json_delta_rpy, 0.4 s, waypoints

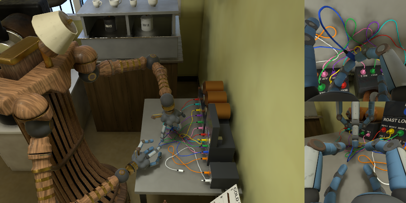R 558 88 96, 41 91 -5, 64 -33 -70, 73, tips 0 -46 179, 46 0 179, 0 47 179, -47 0 179. L 632 254 134, 9 20 -98, -91 41 0, 6, tips 0 12 163, 116 0 177, 0 -13 163, -117 0 177. Base. Camera 915 -870 1328, -27 72 -64, 95 31 -5

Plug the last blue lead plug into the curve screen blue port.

{"right": {"position": {"x": 22.1, "y": 46.5, "z": 9.4}, "rotation": {"roll": 4.2, "pitch": -1.6, "yaw": 0.2}, "grip": 0.30, "thumb": {"thumb_x": 0.0, "thumb_y": 9.7, "thumb_z": 0.0}, "index": {"index_x": -9.6, "index_y": 0.0, "index_z": 0.0}, "middle": {"middle_x": 0.0, "middle_y": -9.1, "middle_z": 0.0}, "ring": {"ring_x": 9.6, "ring_y": 0.0, "ring_z": 0.0}}, "left": {"position": {"x": 0.0, "y": 0.1, "z": 0.0}, "grip": 0.00, "thumb": {"thumb_x": 0.0, "thumb_y": -24.0, "thumb_z": -24.0}, "index": {"index_x": 0.5, "index_y": 0.0, "index_z": -0.8}, "middle": {"middle_x": 0.0, "middle_y": 36.0, "middle_z": -39.0}, "ring": {"ring_x": 0.4, "ring_y": 0.0, "ring_z": 0.2}}, "base": {"forward": 0.1, "left": 0.0, "turn_left": 0.0}}
